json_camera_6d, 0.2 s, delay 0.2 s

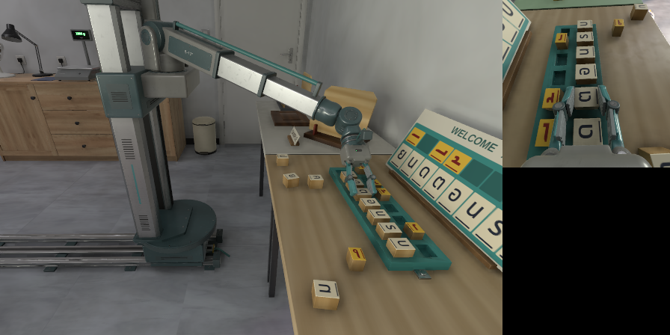R 306 61 712, 1 90 -44, -100 0 -3, 39. Base. Camera 421, 1 -89 -46
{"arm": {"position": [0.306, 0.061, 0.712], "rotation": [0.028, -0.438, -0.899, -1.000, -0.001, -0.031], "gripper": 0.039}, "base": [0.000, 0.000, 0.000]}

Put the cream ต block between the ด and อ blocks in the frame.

{"arm": {"position": [0.306, 0.062, 0.712], "rotation": [0.028, -0.436, -0.900, -1.000, -0.001, -0.030], "gripper": 0.054}, "base": [0.000, 0.000, 0.000]}
